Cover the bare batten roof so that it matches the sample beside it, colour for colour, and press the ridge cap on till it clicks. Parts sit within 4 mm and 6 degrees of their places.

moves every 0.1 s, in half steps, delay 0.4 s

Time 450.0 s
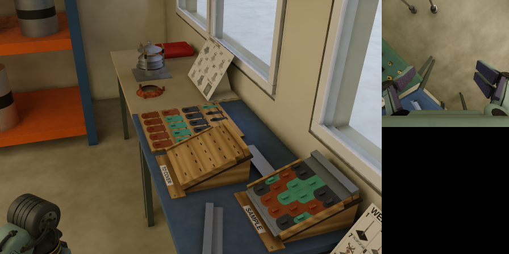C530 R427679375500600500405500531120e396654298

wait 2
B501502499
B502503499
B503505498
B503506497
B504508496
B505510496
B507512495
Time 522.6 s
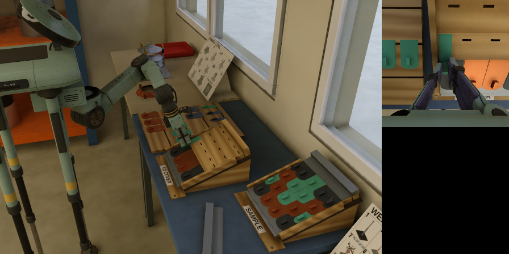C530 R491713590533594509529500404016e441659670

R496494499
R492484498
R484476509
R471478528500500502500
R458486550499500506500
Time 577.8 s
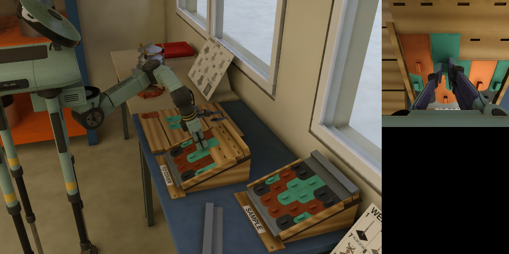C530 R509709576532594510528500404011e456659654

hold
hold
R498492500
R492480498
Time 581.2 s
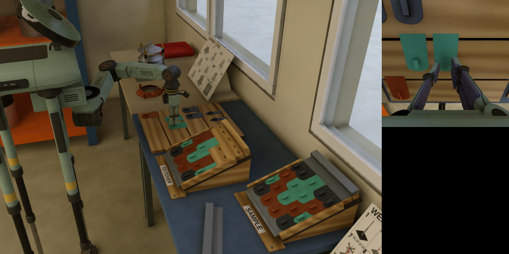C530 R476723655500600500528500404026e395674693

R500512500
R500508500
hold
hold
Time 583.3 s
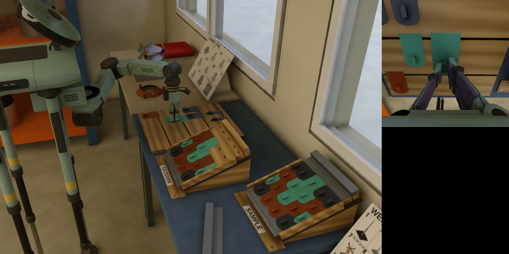C530 R478714647501600500529500404011e401668691

R532470405503500488500
R532472405503500486500
R532474405503500486500
R535476401503500488500e579486451
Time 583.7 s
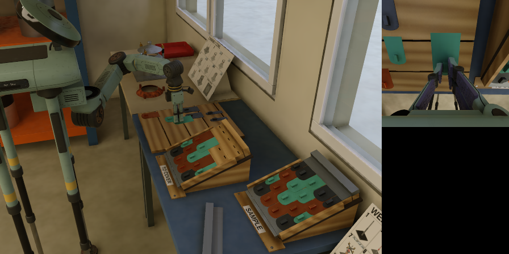C530 R485706626508600503529500404011e414660685

R534480405503500488500e584504450
R534484405503502486500e575492442
R535484403503502486500e575494435
R537488402503500488500e578504430
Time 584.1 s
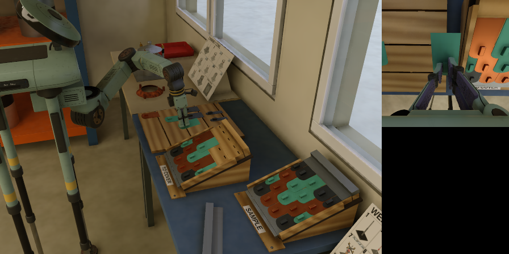C530 R491701608516598506529501404011e425653678

R538494406503500488500e566498427
R540498407503500488500
R536504418502500490500
R534512432
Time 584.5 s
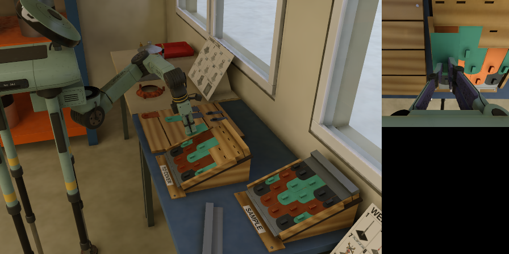C530 R498697586525597508529501404011e443652664

R530524450499500496500
R528532469
R520530486
R511524496
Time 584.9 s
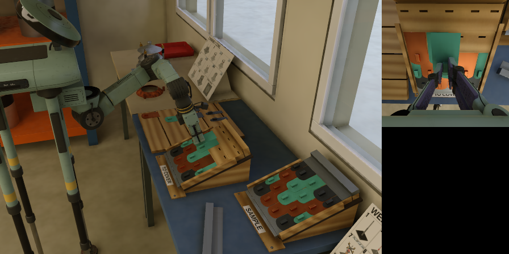C530 R507698566531594510529501404011e458651644

R506516501
hold
hold
hold
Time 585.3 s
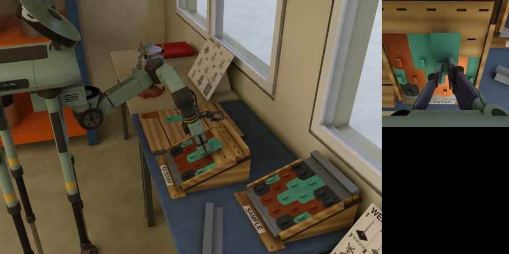C530 R511704561532594510529500404011e461653640

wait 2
R502504500
R504510499500502500500
R504514499
R504514501
R503512503
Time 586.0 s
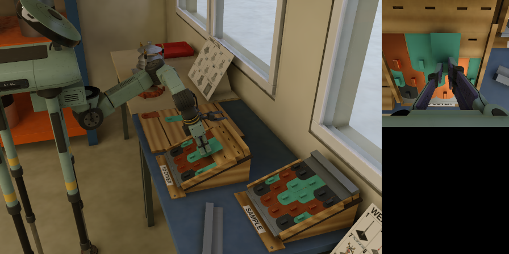C530 R512705561533594510529500404011e461654640

R503510503
R502506500
hold
hold
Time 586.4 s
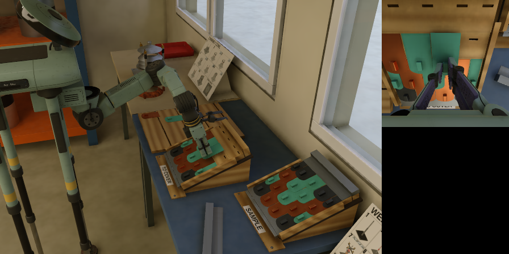C530 R513708561533594510528500404011e462655640

R500500500500500500515
hold
hold
hold
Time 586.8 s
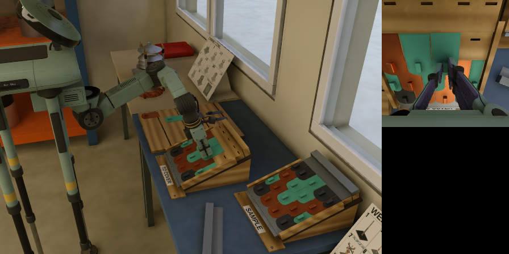C530 R513709562533594510528500404011e462656640

hold
hold
R500498500
R494486501
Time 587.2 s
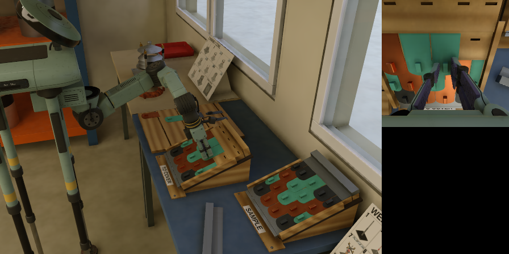C530 R513709562533594510528500404026e462656640

R486476505
R473478527
R461486553500500502500
R449494576499500504500e456506576
R442498589499500506500
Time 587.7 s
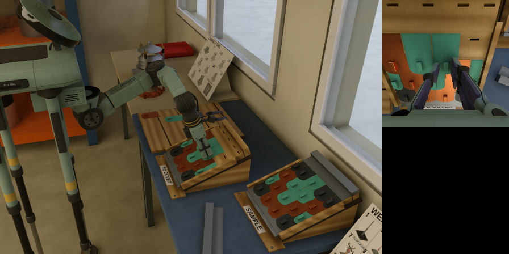C530 R512707562533594510528500404026e462655641

R442504591498500508500
R439506595498498510500
R441508595497498512500
R441508595497500512500
